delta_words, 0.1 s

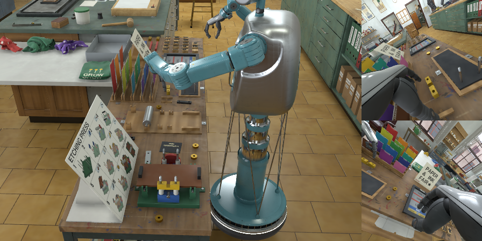R 192 739 2123, 0 100 0, -96 0 29, 27, tips 14 26 124, 21 68 125, 4 68 125. L -88 891 1785, 22 98 1, 10 -1 -100, 62, tips 15 5 124, 16 -99 125, 6 -43 74. Base. Camera 949, 0 53 85, 100 0 0

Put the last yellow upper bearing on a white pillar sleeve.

R right 0 tipaway 0 open 1t500500500i500500500m500500500 L right 1 down 5 away 33 cw 3 tipright 2 close 1t500500500i500500500m500500500 B500500500
